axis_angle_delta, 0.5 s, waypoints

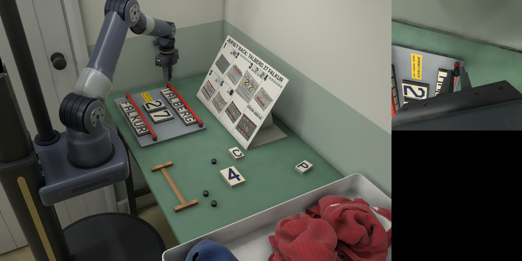R 505 356 70, 0 1 -100, 88 48 0, 17. Base. Camera -65 -1043 925, 36 71 -61, 89 -45 0

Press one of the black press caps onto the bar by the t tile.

position: 0.0 -0.1 -0.4; gripper: 0.9
base: 0.0 0.0 0.0
